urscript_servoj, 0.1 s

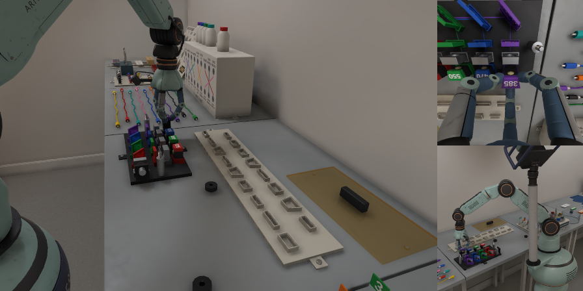R joints -52 41 82 -5 55 -5, 339 455 76, -5 -1 -100, 52 86 -3, 20, tips 0 -19 145, 19 11 146, -11 6 145. Torso joints 283. Base. Camera 185 -399 393, 32 84 -43, 94 -35 3
servoj([-0.8989, 0.7078, 1.4302, -0.0846, 0.9592, -0.0797])
rq_move(220)
set_thumb([0.000, -0.019, 0.145])
set_index([0.019, 0.011, 0.146])
set_middle([-0.011, 0.006, 0.145])
set_torso([0.283])
set_base([0.000, 0.000, 0.0000])

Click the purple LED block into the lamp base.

servoj([-0.8963, 0.7073, 1.4368, -0.0803, 0.9493, -0.0847])
rq_move(246)
set_thumb([0.000, 0.002, 0.134])
set_index([-0.009, -0.006, 0.127])
set_middle([0.013, -0.007, 0.128])
